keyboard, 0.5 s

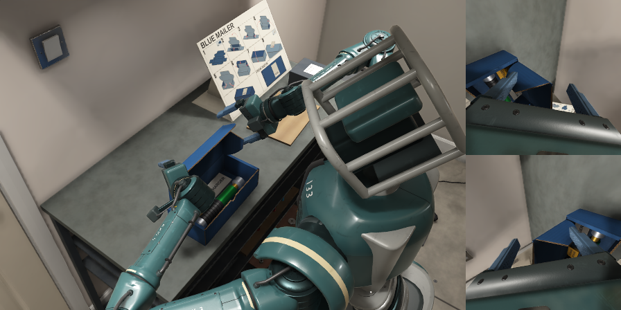R 9 793 908, -74 64 22, 61 77 -18, 100. L -146 791 689, -38 62 68, -34 -78 53, 100. Base. Camera 979, 1 70 71, 100 -1 0

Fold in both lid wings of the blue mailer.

R> a2 s3 L> d7 r1 w4 i5 e19 l4
